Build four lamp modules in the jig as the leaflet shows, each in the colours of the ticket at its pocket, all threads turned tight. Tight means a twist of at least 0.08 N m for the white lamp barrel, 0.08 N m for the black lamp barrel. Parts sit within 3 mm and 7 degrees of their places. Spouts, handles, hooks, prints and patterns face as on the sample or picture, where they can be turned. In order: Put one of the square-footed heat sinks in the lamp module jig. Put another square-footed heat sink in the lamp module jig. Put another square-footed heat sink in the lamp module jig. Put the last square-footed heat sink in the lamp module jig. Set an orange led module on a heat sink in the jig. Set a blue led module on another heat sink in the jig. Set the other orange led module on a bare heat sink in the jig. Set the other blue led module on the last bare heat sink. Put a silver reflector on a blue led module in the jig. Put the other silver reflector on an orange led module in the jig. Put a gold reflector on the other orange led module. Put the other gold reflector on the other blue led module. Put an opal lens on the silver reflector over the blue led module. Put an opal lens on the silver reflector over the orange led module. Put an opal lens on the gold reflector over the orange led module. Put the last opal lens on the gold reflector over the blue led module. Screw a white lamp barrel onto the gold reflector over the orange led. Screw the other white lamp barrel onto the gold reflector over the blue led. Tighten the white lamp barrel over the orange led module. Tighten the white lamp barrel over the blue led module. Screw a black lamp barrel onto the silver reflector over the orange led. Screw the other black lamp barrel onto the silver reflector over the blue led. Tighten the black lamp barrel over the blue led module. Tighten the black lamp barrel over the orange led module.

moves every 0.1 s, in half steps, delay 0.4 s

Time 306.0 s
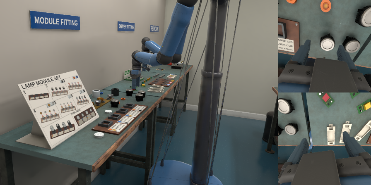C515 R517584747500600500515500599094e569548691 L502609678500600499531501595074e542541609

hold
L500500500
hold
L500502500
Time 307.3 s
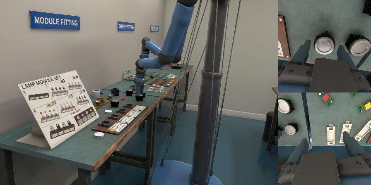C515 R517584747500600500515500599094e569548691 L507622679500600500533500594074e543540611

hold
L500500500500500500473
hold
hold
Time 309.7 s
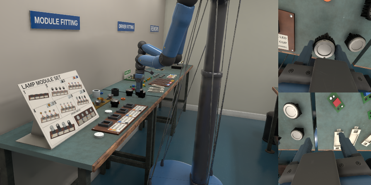C515 R507594735501600500513500599074e570548688 L505610672500600500523499597059e546544602

R454544448 L463504397497474501500
R462536457499496502500 L463504397499474502500
R476524470 L463504397500474500500
R485512482 L463502397500476500500
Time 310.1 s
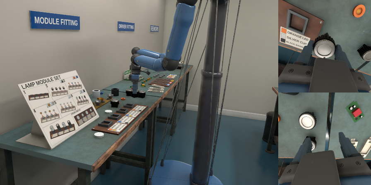C515 R495606721500600501510499600074e567548688 L496610650501600501504499600059e550547589

R493506492 L461502396497476501500
L461504396497474501500
L463504397499474502500
L463502397499474502500
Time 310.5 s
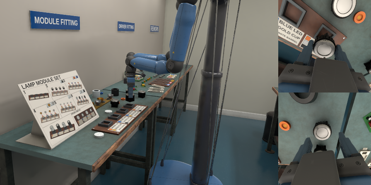C515 R488613712500600500508500600074e563548688 L488611628501600501484499599059e554548581

L461502396497476501500
L462502399498480499500
L465504408500484500500
L469502422499486502500
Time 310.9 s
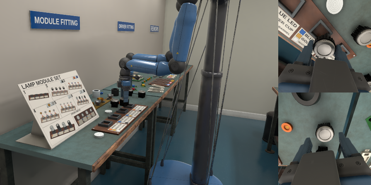C515 R487614712500600500508500600074e563548688 L480612605500600501465499594059e555549578

L478500446497490501500
L489498468
L495498485500498500500
hold
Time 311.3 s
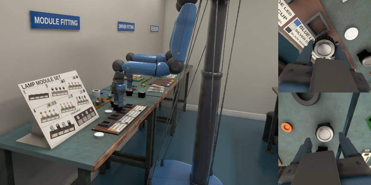C515 R487614712500600500508500600074e563548688 L472613584500600502452499588059e551548577

hold
hold
hold
hold
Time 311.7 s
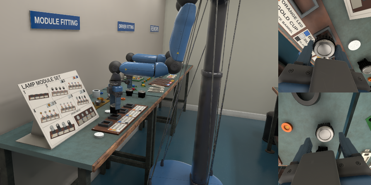C515 R487614712500600500508500600074e563548688 L470613578500600501448499586059e549548577

R501498498 L499498502
hold
R500500500
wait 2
R502512501 L500498500498500499500
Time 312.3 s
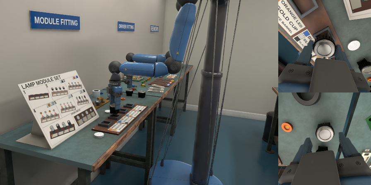C515 R487614712500600500508500600074e563548688 L470613578500600501448499586059e549548577

R502524501 L502500501
R502532501 L502512501499500502500
R499532502 L502526501
R500526500 L502530501
R500520500 L499528502
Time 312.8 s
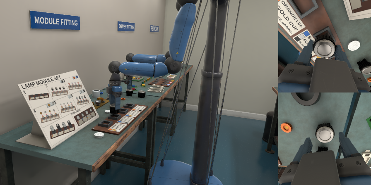C515 R487616712500600500508500600074e563548688 L470613578501600500448500586059e549548577

R500512500 L500520500
R500506500 L502510501
L502502501
hold
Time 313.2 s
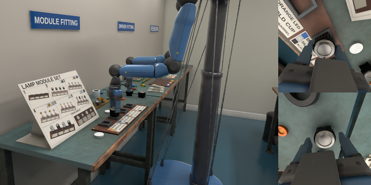C515 R487622712500600500508500600074e562547688 L470620578500600500448500586059e549548577

R502500501500500500473 L500500500500500500516
hold
R500502500
hold
hold
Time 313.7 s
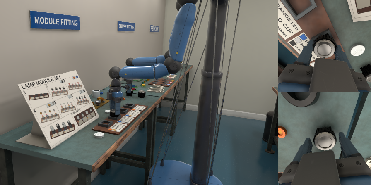C515 R487623712500600500508500600074e562547688 L470621578500600500448500586059e548548577

hold
hold
hold
R500484500 L500490500500504500500
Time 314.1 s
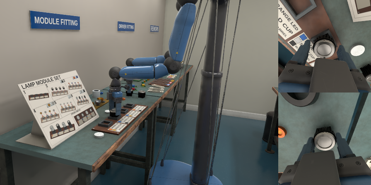C515 R487624712500600500508500600059e562547688 L470621578500600500448500586075e548548577

R500468500500502500500 L502478501500508500500
R499450497 L502462501500516500500
R500438488500504500500 L500452507500522500500
R503446460500506500500 L498460527500524500500
R505468431500508500500 L498478547498524499500
R504486410500508500500 L496492555500524500500
